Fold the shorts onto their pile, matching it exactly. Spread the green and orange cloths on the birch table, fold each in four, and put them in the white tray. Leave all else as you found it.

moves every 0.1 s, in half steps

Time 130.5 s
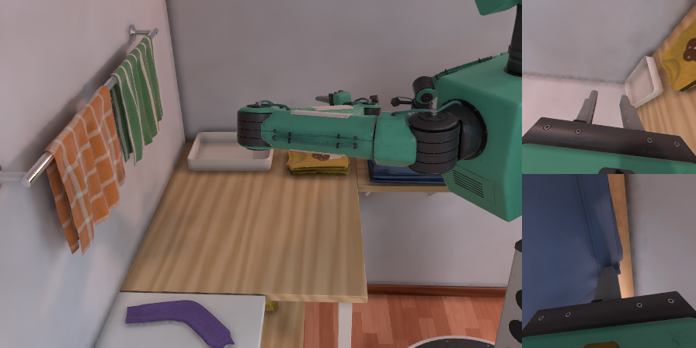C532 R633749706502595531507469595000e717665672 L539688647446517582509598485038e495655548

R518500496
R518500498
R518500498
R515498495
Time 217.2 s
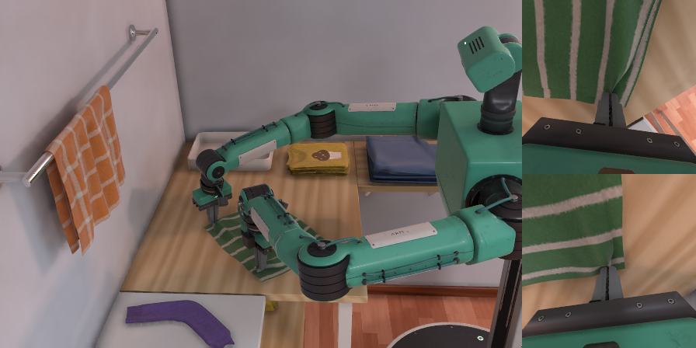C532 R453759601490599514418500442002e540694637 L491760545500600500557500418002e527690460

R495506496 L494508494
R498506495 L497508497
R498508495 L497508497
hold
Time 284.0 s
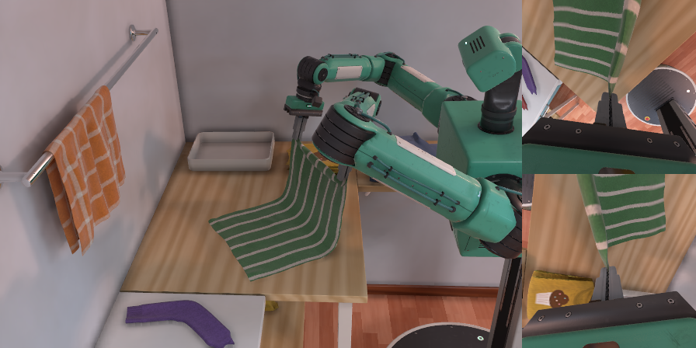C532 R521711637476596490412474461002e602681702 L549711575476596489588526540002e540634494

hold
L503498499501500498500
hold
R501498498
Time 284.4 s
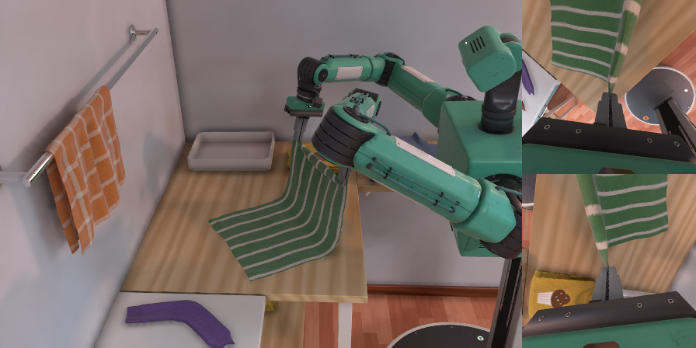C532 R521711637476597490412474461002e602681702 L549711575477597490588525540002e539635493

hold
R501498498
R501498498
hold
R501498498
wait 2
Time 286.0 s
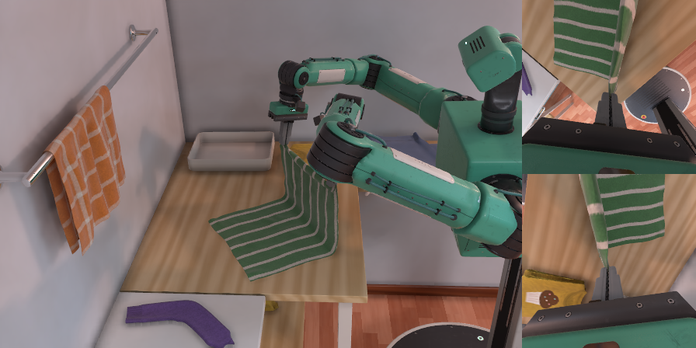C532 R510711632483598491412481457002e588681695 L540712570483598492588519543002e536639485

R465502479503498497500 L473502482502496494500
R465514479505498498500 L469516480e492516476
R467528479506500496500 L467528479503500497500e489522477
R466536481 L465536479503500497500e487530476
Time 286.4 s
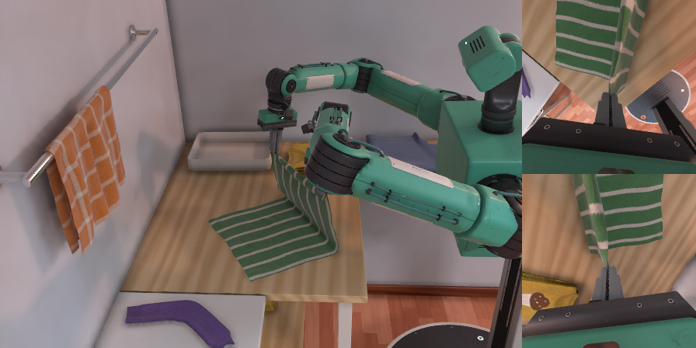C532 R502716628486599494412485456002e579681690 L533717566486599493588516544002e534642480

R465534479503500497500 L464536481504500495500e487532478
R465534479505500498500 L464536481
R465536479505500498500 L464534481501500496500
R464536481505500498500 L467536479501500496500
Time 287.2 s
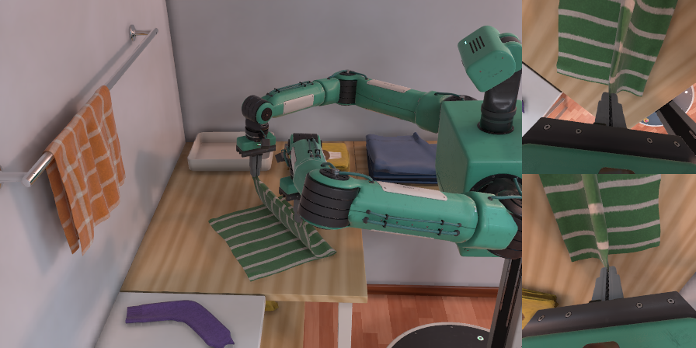C532 R486732620491600500411492455002e565686678 L517733559493600496589508545002e530655470

R465534479505502498500e463506461 L466536481501500496500
R468534482505502498500 L468534482501500496500
R470530483504500499500 L470532483503500497500
R472530483506500500500 L472530483503500497500e496524488
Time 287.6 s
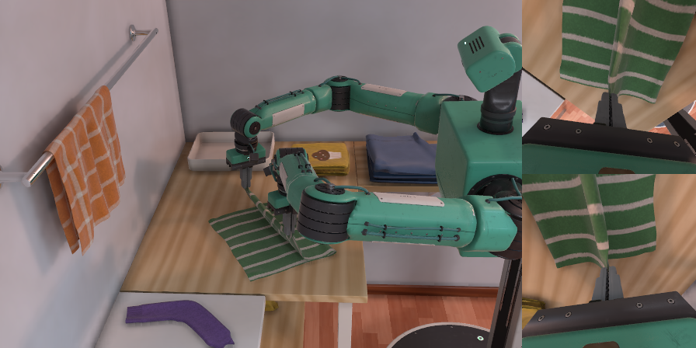C532 R479739616492600503411495455002e558688671 L510741555495600498589505545002e529662467

R472530483506500500500 L472530483e496522492
R472530483506500500500 L472530483501500496500e496524494
R472530483506500500500 L470530483
R472530483507500498500 L470530483503500497500
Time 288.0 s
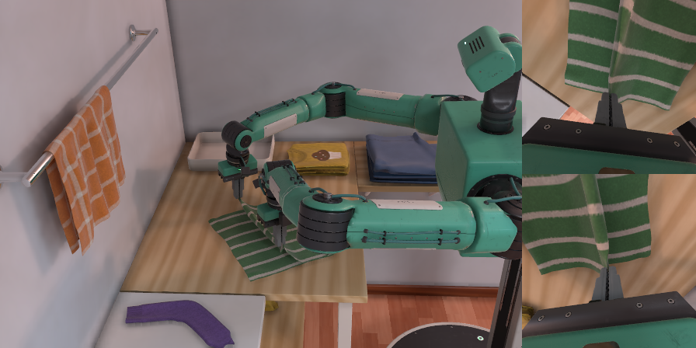C532 R473746613493599508411497455002e553690664 L504747552498600499589503545002e528666465

R472532483507500498500 L472532483
R472530483506500500500 L472530483501500496500
R474528484506500500500 L474530484
R479524488 L477524487
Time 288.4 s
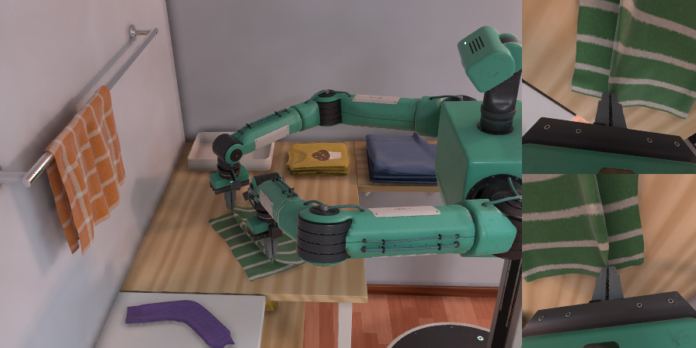C532 R466753610494599512411500455002e548693655 L497754548500600500589500545002e527672464

R483520489504500501500 L483520489
R484516490 L484514492
R484514490503500503500 L484514490
R484516490504500501500 L484516490
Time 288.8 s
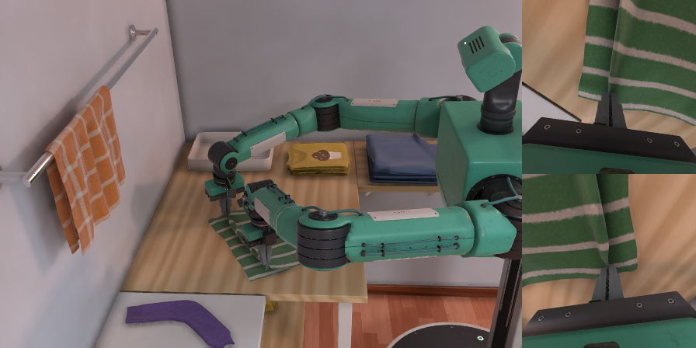C532 R463757608493599514411500455002e546695650 L494758547500600500589500545002e527675464

R484516490504500501500 L484518490
R488512491 L486514491
R491508495 L489510494
R491508495 L493508495
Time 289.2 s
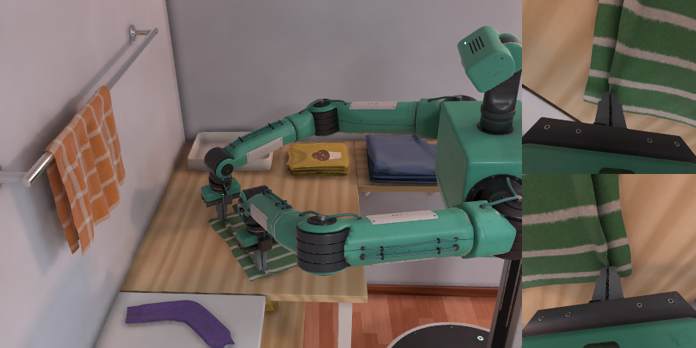C532 R460760607492599515411500455002e544696646 L491761545500600500589500545002e527677463

R491508495 L493508495e499508504
L495506496e499506504
R501502498 Le501500504
Re499502496
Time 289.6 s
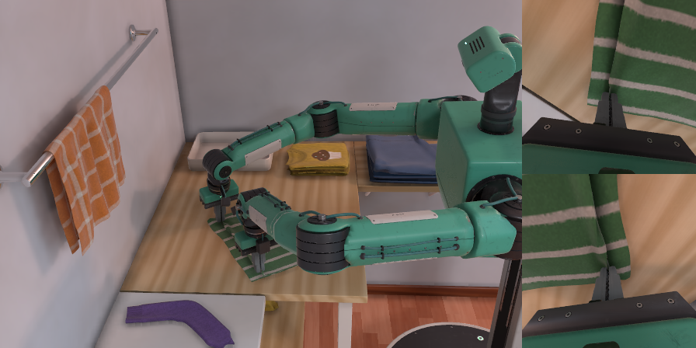C532 R459761606492598515411500455002e543697644 L489762545500600500589500545002e527677464

hold
hold
hold
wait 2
R497500497 L497500497
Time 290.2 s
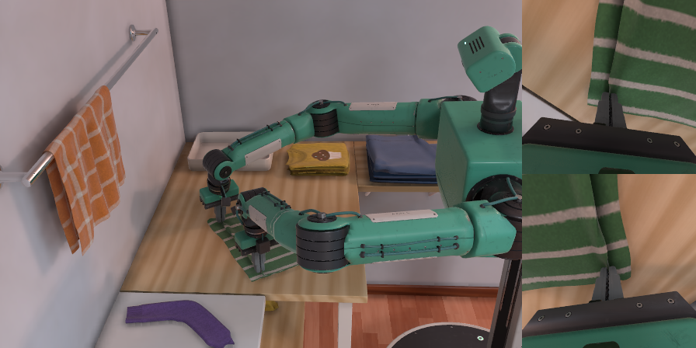C532 R459761606492599515411500455002e543696644 L490762545500600500589500545002e527677464

R491502495500500500513 L492502493500500500513
R488504493 L488504491
R488504493500500500524 L486504491502500501518
R488498491 L486500493
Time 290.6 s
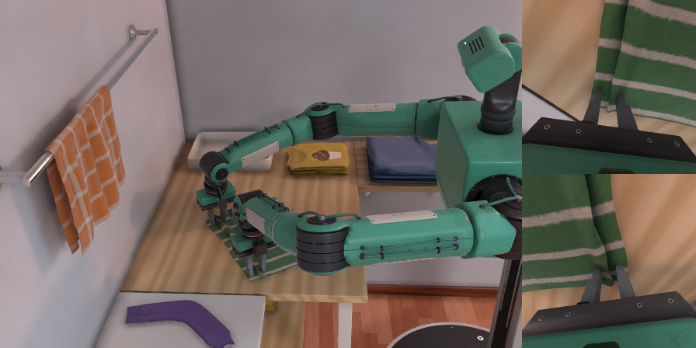C532 R456762605493599515411500455029e542697640 L487763543500600500589500545028e527678464

R488496491502500501508 L488496491500500500508
R490496492 L489496494
R491494495 L491494495
R494482498499500502500 L495482496
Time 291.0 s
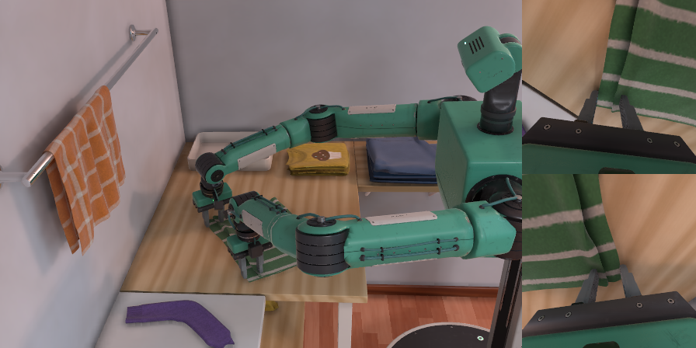C532 R453762603493598516411501455037e540697636 L484763542500600500589500545036e527678463

R499468497499500502503 L497468497500500500503
R501460498 L500460500
R504460499500502500500 L500462500500502500500
R519468507496512499500 L498468512500512500500
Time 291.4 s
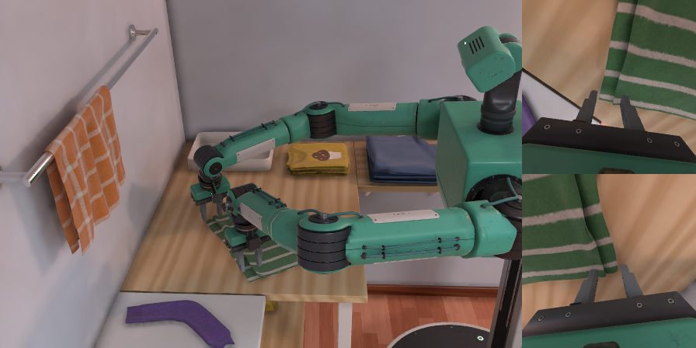C532 R453755603492598516410500456040e540694637 L484756542500600500590500544039e527675462

R537474516494524500503 L496474524500524500503
R548476522492532499500 L497476533500530500500
R549476522492532499500e518494549 L495476532499532502500
R546478519492532497500e520494544 L495476530499532502500
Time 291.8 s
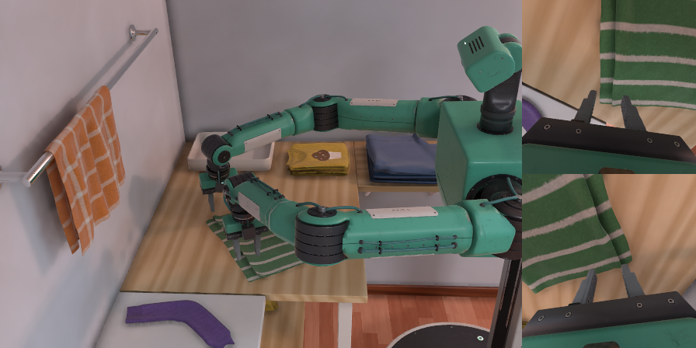C532 R461750607495599512403498474043e544692648 L482751548500600500597500526042e526674467

R546478519492532497504e522494544 L494476528500532500504
R546478519492532499500 L496476528500532500500
R548476520492532499500 L496476528500532500500e496498535
R546476519492530497500 L495474530500530500500e498492535
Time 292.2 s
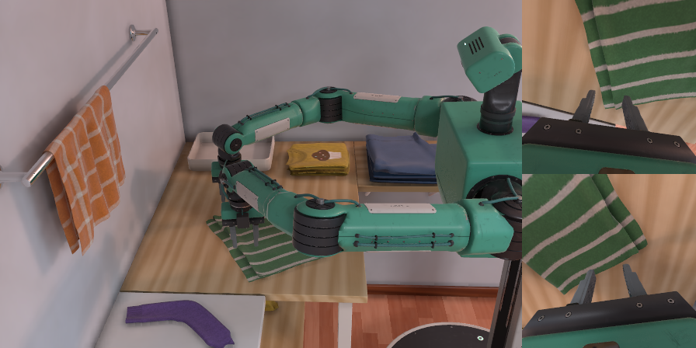C532 R471746611498600507400498498047e550691659 L481746554501600500600499502046e526673473

R546478519492530497503 L495476530502530501503
R547478517492532499500 L495476530502532501500
R546478515492532499500 L494476528499532502500
R545484499494532498500 L496482524499532502500
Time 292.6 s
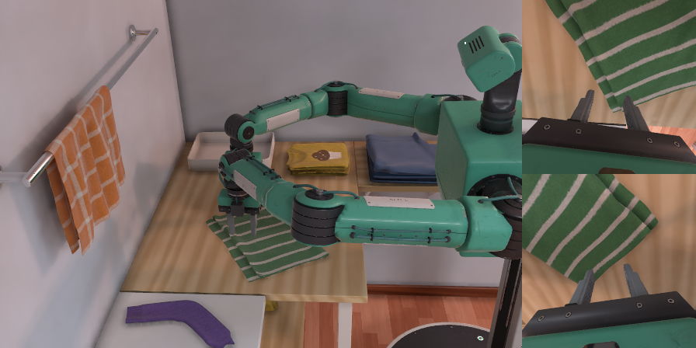C532 R480741615499600501402499521050e556691668 L479741560500600500598500479049e526672480

R545490482498532499500 L497490520500532500500
R545492470500532500500 L496494516500534500500
R547492470501534498503 L496494516500534500503
R546492472501534498500 L496494518500534500500e500504530
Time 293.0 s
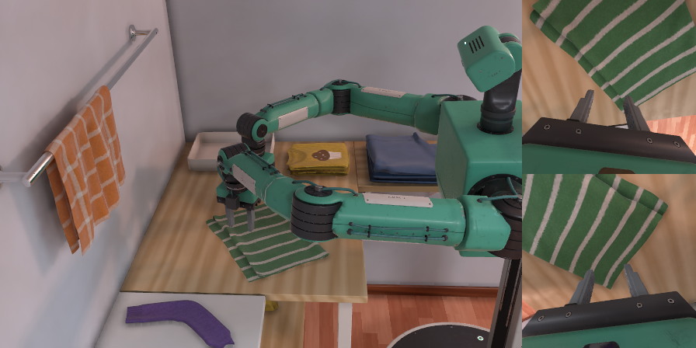C532 R489740610500600500410500544053e559691672 L478740565500600500590500456052e525673484

R546492472500534500500 L497494520500532500500e502502529
R546494472500534500500 L496492518501532503500e499506525
R546494472501534498500 L496492518501534503500e499508525
R545492470501534498500 L496492518500534500500e502504529
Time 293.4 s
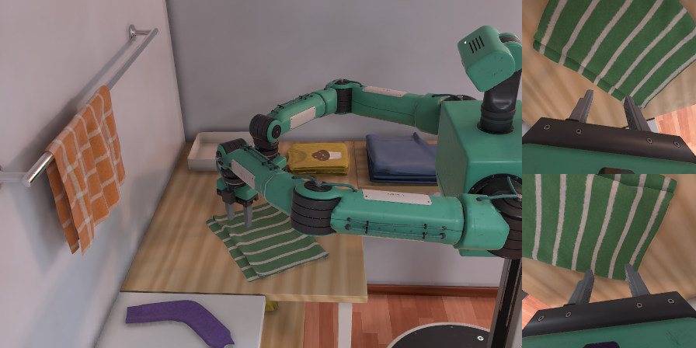C532 R499739605500600500424499565053e561691673 L477739569500600500576500435052e525673489

R547494470500532500504 L498494518500534500504
R546494472500532500500 L496494518500534500500
R546492472498534499500 L496494516500534500504
R545492470498534499500e501496503 L496494518500532500500
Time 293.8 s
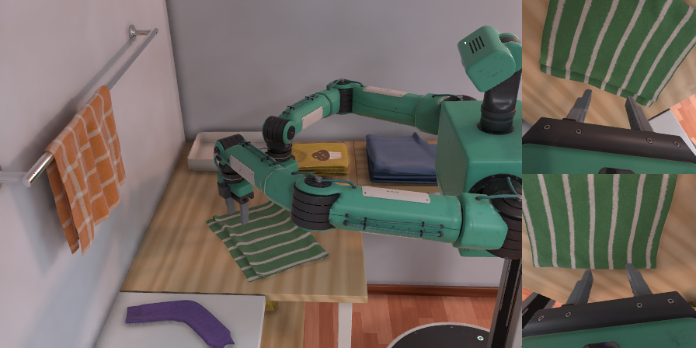C532 R508738599500600500442500582057e561692674 L476738573501600500557499418058e526674494

R542494473500532500500 L496492516502530501500
R528494482501520498500 L498494510502520501500
hold
R503498497500500500500
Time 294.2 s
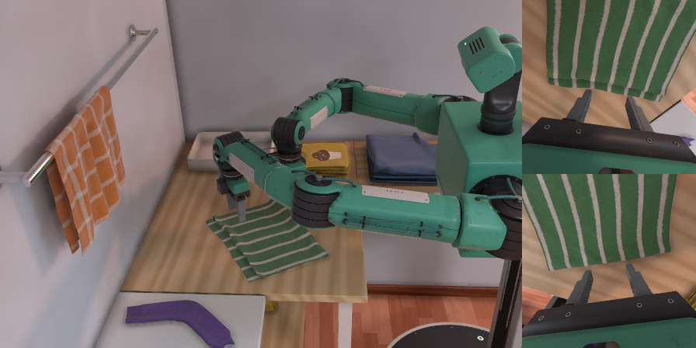C532 R514737595500600500455500590057e561691674 L475737576501600500545500410058e526675497

hold
hold
R501528498 L507528498
R501558496 L509558499e498526506
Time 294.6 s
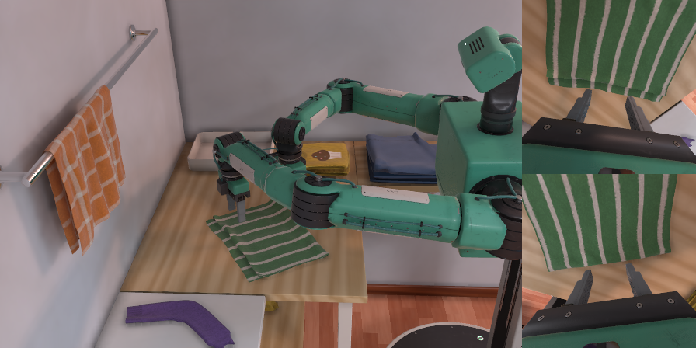C532 R514739595500600500455500589057e561692674 L475739576500600500545500411058e526676497

R501572496 L509576499
R501568496 L509572499
R504570495 L511572500
R504566495 L509568499
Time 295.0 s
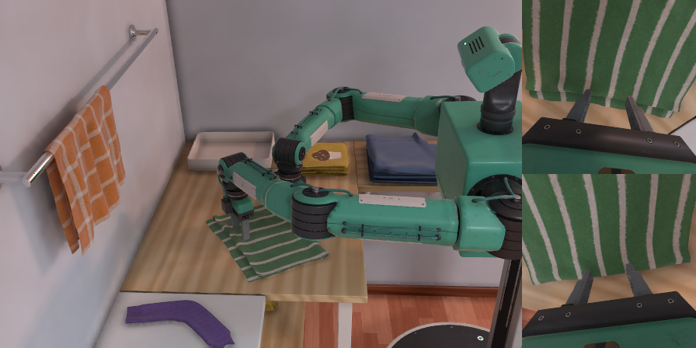C532 R514754595500600500455500589057e562700674 L477755576501600500545500411058e526684497

R503548497 L507550498
R501528498 L505528498
R501516498 L503514499
R503512499 L503512499
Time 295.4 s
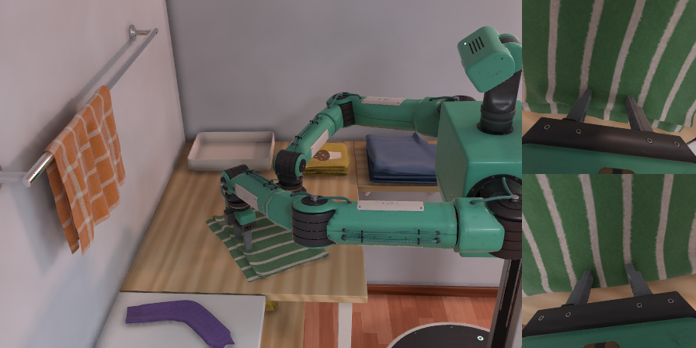C532 R514763595500600500455500589057e563704674 L478763576500600500545500411058e526689498

R503506499 L501508498
L501504496500500500497
L501504498500500500496
R501502498
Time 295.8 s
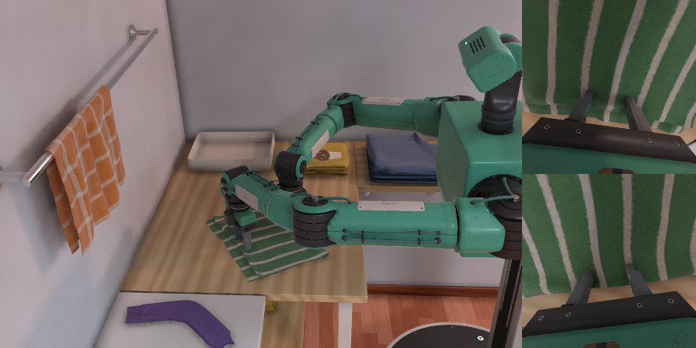C532 R514763595500600500455500589057e563704674 L477764576500600500545500411054e526689498

L503504499500500500503
hold
hold
hold
R501502498500500500490 L503504497500500500490
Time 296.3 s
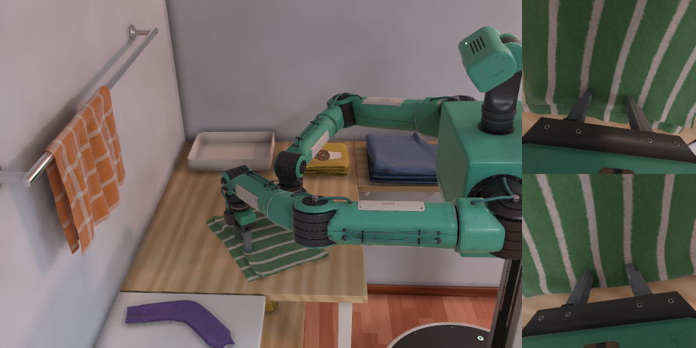C532 R514763595500600500455500589057e563704674 L477764576500600500545500411057e526689498

R501502498500500500490 L503504497500500500490
hold
hold
R503502499500500500492 L503504499501500498491
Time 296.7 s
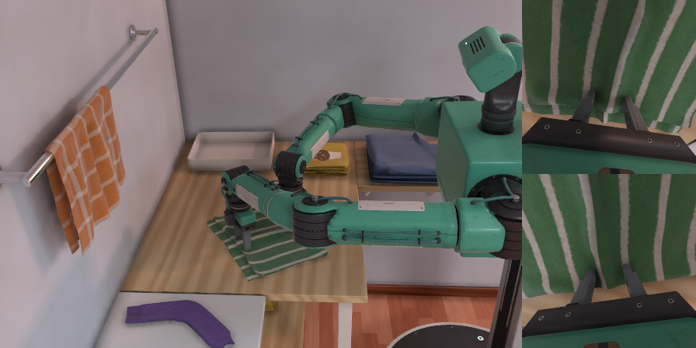C532 R514763595500600500455500589047e563704674 L477764576500600500545500411047e526689498

L503506499501500498490
Le502498505
L503506497500500500503
R501504498500500500490 L503506497500500500493
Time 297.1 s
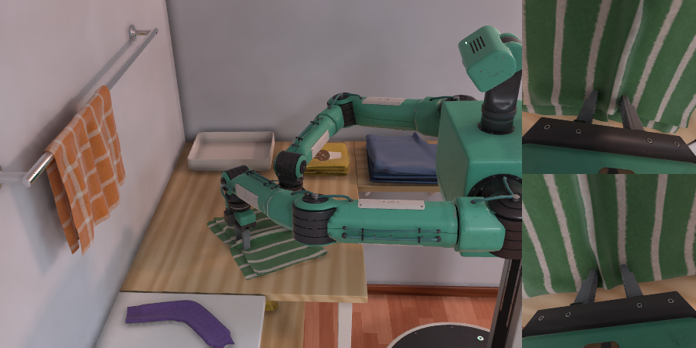C532 R514763595500600500455500589039e563704674 L477764576500600500545500411040e526688499

R501504498500500500490 L503506497500500500490
R501504498500500500503
hold
R503504499501500498490 L501506498501500498492
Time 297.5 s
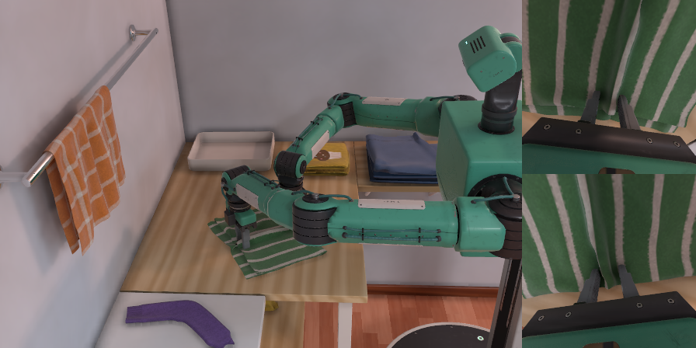C532 R514763595500600500455500589032e563704674 L477764576500600500545500411031e526688498

R503504499501500498490
hold
R500504500
R500504500500500500490 L503506499500500500490
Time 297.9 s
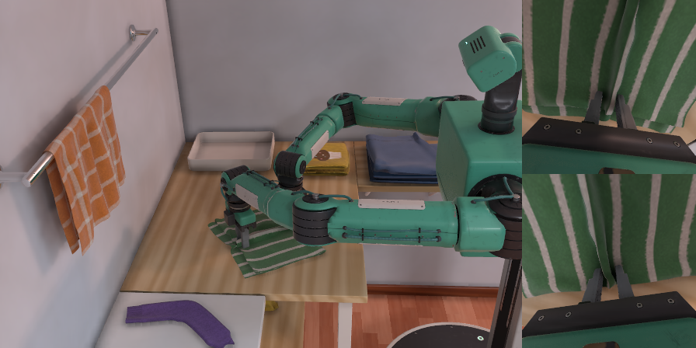C532 R514763595500600500455500589023e563704673 L477764576500600500545500411023e526688499

L503506499500500500490
hold
hold
hold
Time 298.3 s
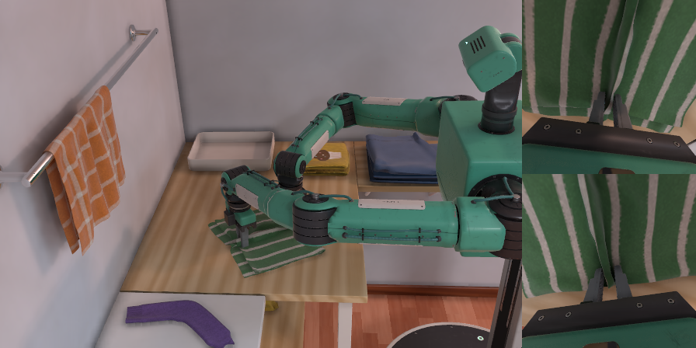C532 R514763595500600500455500589014e563704673 L477764576500600500545500411014e526688499

R503504499500500500503
R503504499500500500495 L503506499500500500494
hold
hold
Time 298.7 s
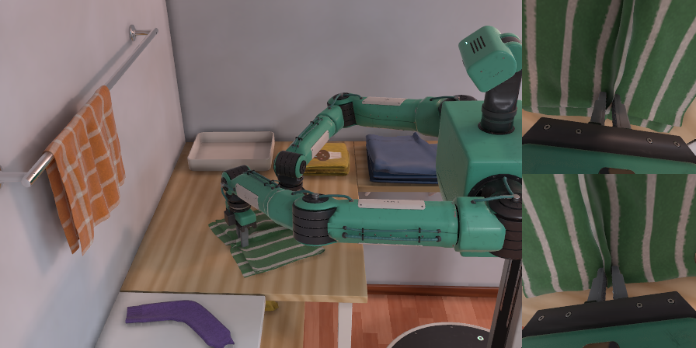C532 R514763595500600500455500589011e563704674 L477764576500600500545500411011e526688499

hold
R501504498500500500494 L503506499503500499494
R501506498500500500494 L503506499503500499494
R502506501500500500495
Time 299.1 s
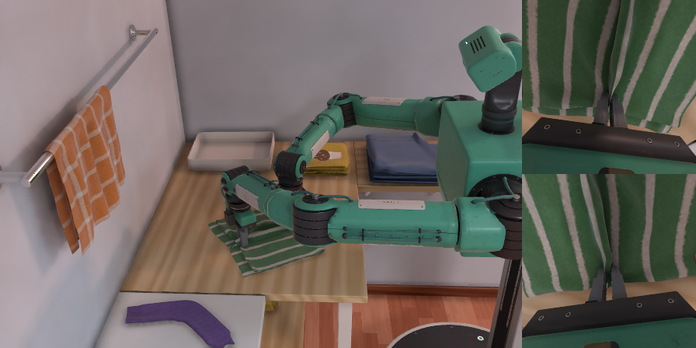C532 R514763595500600500455500589009e563704673 L477764576500600500545500411005e526688498

R502506501500500500495
R502506501500502500495
L501508498500502500490
hold
hold
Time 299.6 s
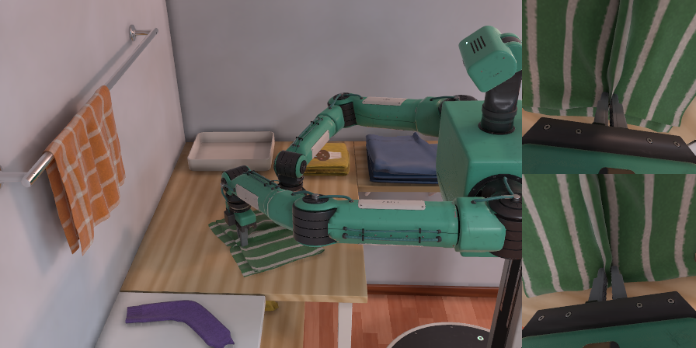C532 R514763595499600499455500590009e563704674 L477764576500600500544500410004e526688498

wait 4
R503494499 L503496499
R503482499 L503484499
R501472498 L501472498
R503468499 L503466499
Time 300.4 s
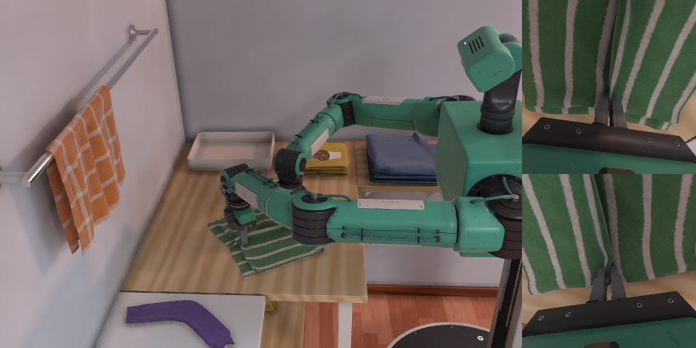C532 R514760595500600499456500590008e563703674 L477761576500600500544500410004e526687498

R503466499 L503466497
R503468499e494480498 L503468497
R501470498 L501468498
R503470499 L503470499
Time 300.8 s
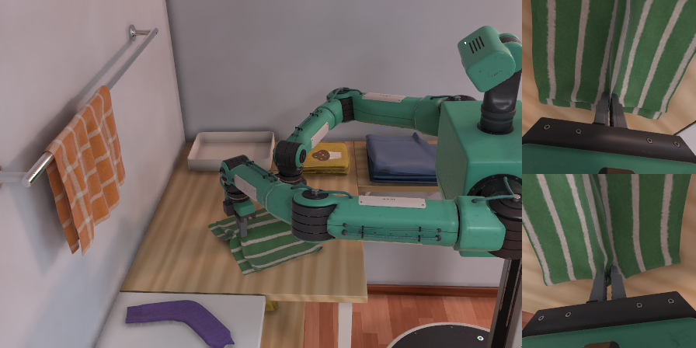C532 R514754595500600500456500590008e562699674 L477754576500600500545500410004e526683497

R503482499 L503482499
hold
hold
hold
hold
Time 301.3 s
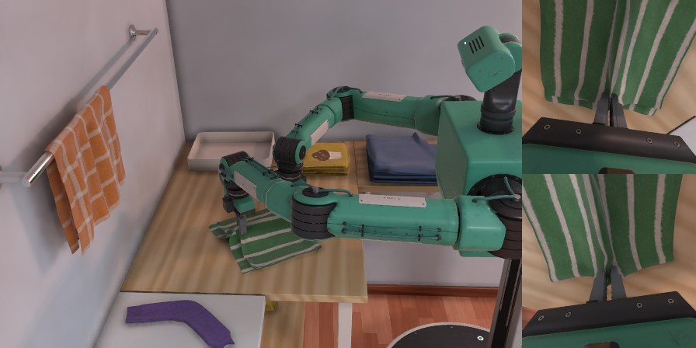C532 R514752595500600500456500590008e562698674 L477752576500600500545500410004e526682497

hold
R503480499 L503480497
R503462499 L503462497
R503452497 L501452498
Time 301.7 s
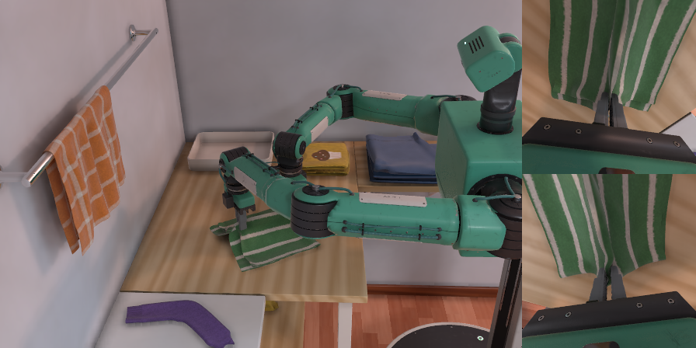C532 R514747595500600499456500590008e562697674 L478748576500600500544500410004e526680496

R503456497 L501454498e502478507
R501456498 L501456498e502478507
R501454498 L503454497e502476505
R503452499 L503452497
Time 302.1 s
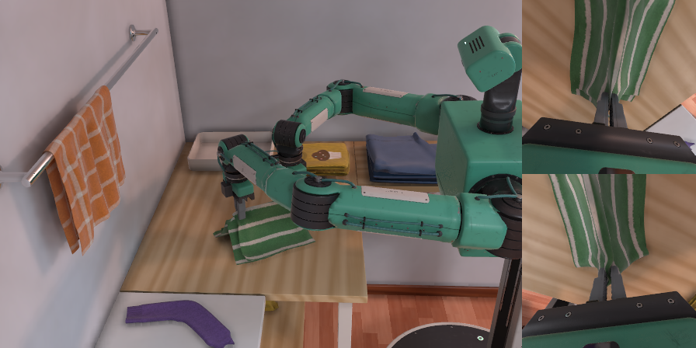C532 R514738595500600499456500590008e561693674 L477738576500600500545500410004e526675496

R503448499 L503448497
R503446499501498498500 L501446498
R501448496 L501448496
R501448496e493470495 L501448498
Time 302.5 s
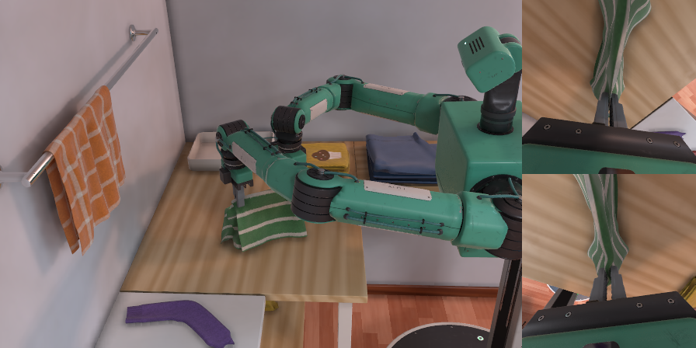C532 R514727595500600500455501589008e560688673 L477728576500600500545500410004e527670496

R506450500502502501500 L508450501
R533470503506510502500 L531468515504508501500
R559492507508518501500 L556490529508518503500e499494491
R574502508510522502500e520474520 L569502538510522502500e499498491
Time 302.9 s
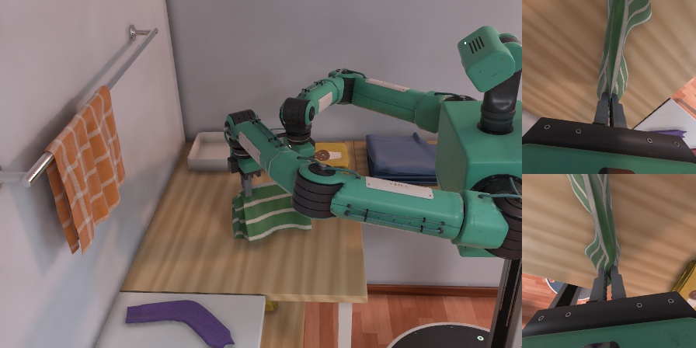C532 R522722596499600504463496593008e562684675 L485723581499600504537504407004e527666495

R576500508510522502500e520466520 L571502539510522502500e500498494
R576500508510522502500e518476515 L569502538510522502500
R574502508511522500500e513486511 L569502538510522502500
R574502508511522500500e514470509 L569502538511522500500
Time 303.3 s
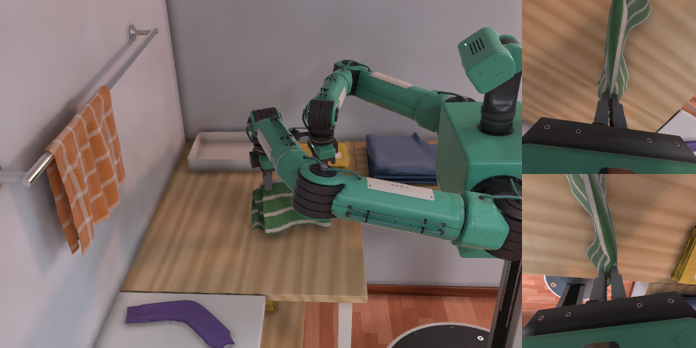C532 R538723598499599511479489597008e566678679 L499724589499599511522511403004e527666494

R574502508510522502500e514468509 L569500538513522500500
R576502508510522502500e512478509 L571500539512522502500
R576502508510522502500 L571502539510522502500
R576502508511522500500e506478500 L570504540510522502500
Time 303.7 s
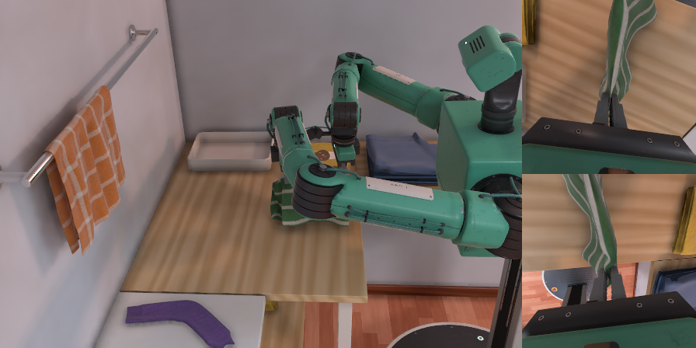C532 R554724600500598519495482598008e569672681 L514724598500598518506518402004e527667495

R574502508511522500500e507464498 L569502538510522502500
R574500506510522502500e506464496 L569500538510524502500
R570500506510520502500 L566500535510522502500
R547500504506512500500 L543500522508514501500
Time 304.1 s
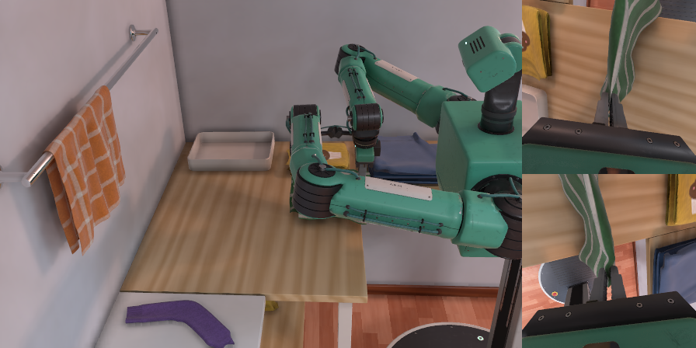C532 R568724602502597526510474596008e570666680 L527725606502597525491525404004e527669499

hold
hold
hold
L503498499
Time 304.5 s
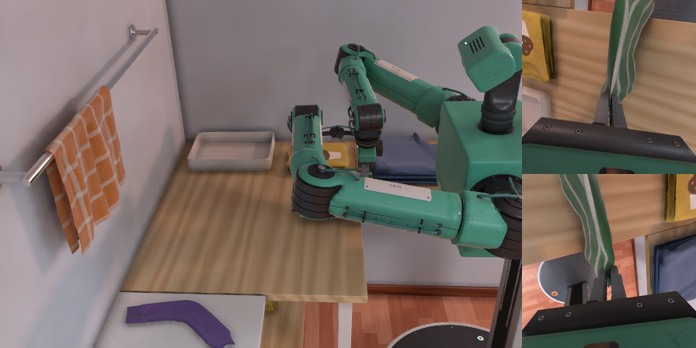C532 R569724602503597526510474596008e570665680 L528725606503597526490526404004e527669499

hold
R503498497
hold
L503498499
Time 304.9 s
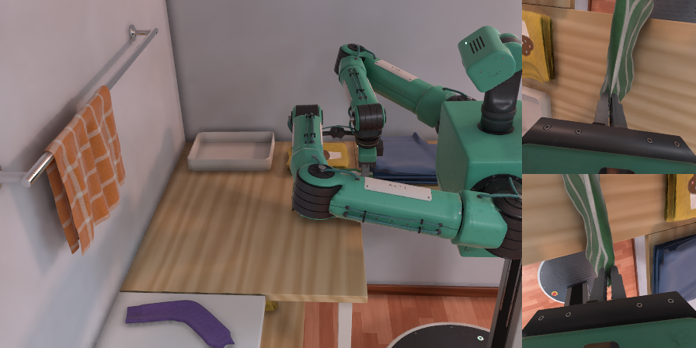C532 R569724602503597526510474596008e569665680 L528725607503597526490526404004e527669499

hold
hold
L501498498
hold
